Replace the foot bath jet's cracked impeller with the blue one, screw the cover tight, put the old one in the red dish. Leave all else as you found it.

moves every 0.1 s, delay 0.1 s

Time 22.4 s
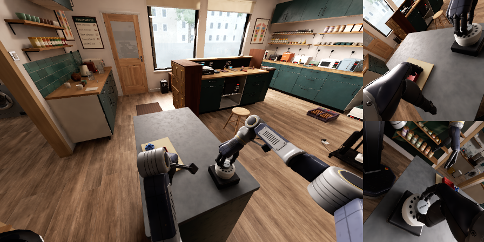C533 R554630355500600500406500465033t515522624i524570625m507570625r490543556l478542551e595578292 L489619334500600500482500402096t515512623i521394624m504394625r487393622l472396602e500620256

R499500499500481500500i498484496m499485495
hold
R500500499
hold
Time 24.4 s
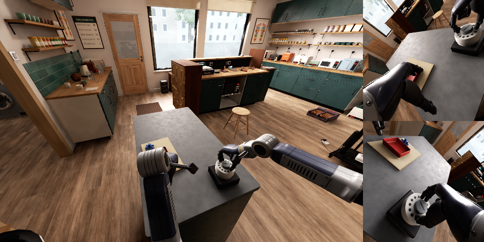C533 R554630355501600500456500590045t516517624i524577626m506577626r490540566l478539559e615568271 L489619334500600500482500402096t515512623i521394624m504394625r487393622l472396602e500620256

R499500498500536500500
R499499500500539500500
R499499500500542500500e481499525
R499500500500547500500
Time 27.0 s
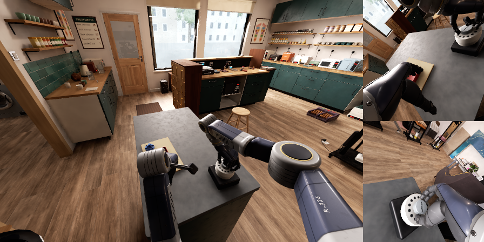C533 R554630354500600499583500444045t516517624i524576626m506577626r490540566l478539559e569567304 L489620334500600500482500402096t515512623i521394624m504394625r487393622l472396602e500620256

Rt500501500i500498500m500499500
Rt501517496i499491498m500493497r500501499l501500499
Rt503532490i498484495m500486494r500500497l501500497
R499499499501486500500t504537486i498482494m500484493
R500499499501465500500t504534488m499486494r500500497e522489494
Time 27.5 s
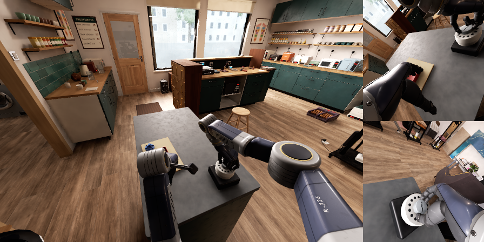C533 R554630354500600500584500446033t515522624i524570625m506570624r490540564l479540557e569567304 L489620334500600500482500402096t515512623i521394624m504394625r487393622l472396602e500620256

R500498499500452500500t503533489i498481495m499484495r500500497l501501498
R500498499500449500500t503531490i498482495m499485495l501501498e532484488
R500499499500449500500t502528492i498484496m500487496r500500497l500500498
R499499499500449500500t502524493i498486496m501489496r500500497l500500498e535483481
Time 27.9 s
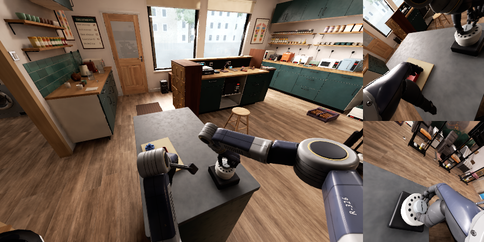C533 R554630355500600500599500515033t515522624i524570625m505569625r490540561l479540555e581562300 L489620334500600500482500402096t515512623i521394624m504394625r487393622l472396602e500620256

R499499499500449500500t501520495i498488497m501491497l500500498
R499499499500449500500t501518496i499490498m500492498r500501498l500501498e536488474
R498499498500448500500t501516496m500493498r500501498l500501498
R498499498500448500500e535496468
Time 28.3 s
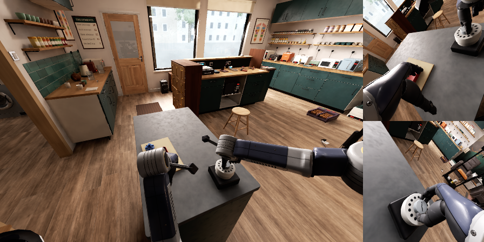C533 R554629355500600500567500574034t515522624i524570625m506570625r490540558l479540553e597555290 L489619334500600500482500402096t515512623i521394624m504394625r487393622l472396602e500620256

R498499498500453501500r499501499l500501499
R498499498500459501500t501518496i498488497m500491497e519493477
R498499497499462501500t501521495i498486497m499489497r500502499
R498499497499465501500i498486496
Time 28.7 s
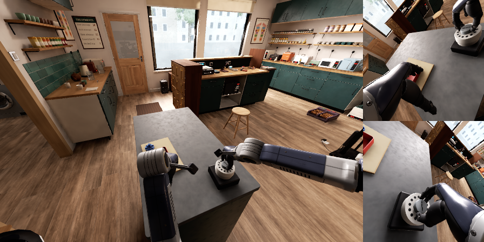C533 R554630354501600500493500600034t515523624i524571626m506571625r490541557l478542551e609553277 L489620334500600500482500402096t515512623i521394624m504394625r487393622l472396602e499620256

R498499498500469501500m500488496r500502499
R498499498500470501500t502519495
R498499498499469501500
R498499498499467500500e501543501
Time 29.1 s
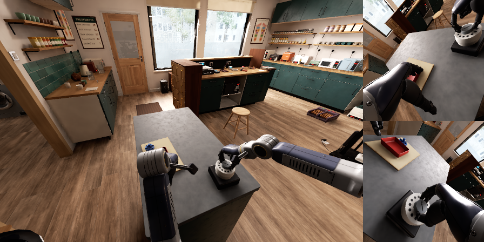C533 R554629354501600501452500588033t515523624i524571626m506571625r490543556l478542551e614558272 L489620334500600500482500402096t515512623i521394624m504394625r487393622l472396602e499620256

R498499497499465500500
R498499497498461501500
R498499497498455500500e478518525
R499499497499451500500
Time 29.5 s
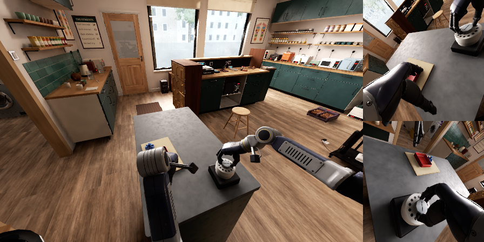C533 R554629355501600501410500543033t515523624i524571625m506571625r490543556l478542551e612573274 L489619334500600500482500402096t515512623i521394624m504394625r487393622l472396602e500620256

R499499497499449500500
R499499497498448500500e451494542
R499500497498448500500
R499499497499458500500t503521495
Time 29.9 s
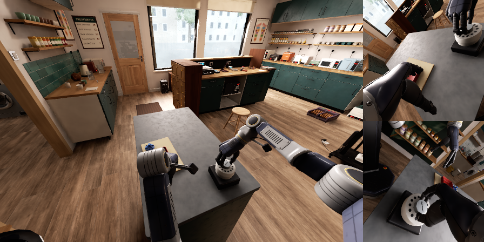C533 R554629355500600501406500467033t514523624i524571625m506571625r490543556l478542551e597575290 L489619334500600500482500402096t515512623i521394624m504394625r487393622l472396602e500620256

R499499497500479500500t504522494
R500499497t504523494
Ri498487497m499490497
R500499497499500499500
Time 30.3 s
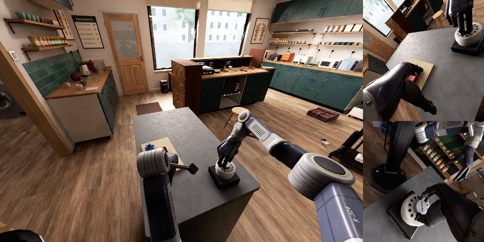C533 R554629355499600501419500442033t515522624i524570625m506570625r490543556l478542551e584573298 L489619334500600500482500402096t515512623i521394624m504394625r487393622l472396602e500620256

R500499497
hold
R499499498500500500500
hold
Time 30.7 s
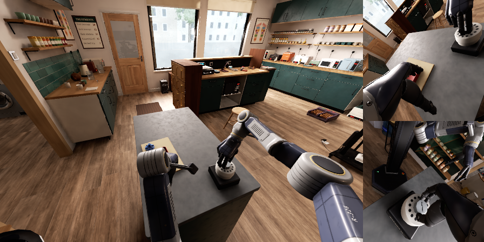C533 R554629354500600500419500441033t514522624i524570625m505570625r490543556l478542551e583573299 L489619334500600500482500402096t515512623i521394624m504394625r487393622l472396602e500620256

hold
hold
R500499497500502500500t502515497i499492498m500494498
R500499497500504500500t500504500i500498500m500498500
R500499497500507500500t500499500i500501500m500501500
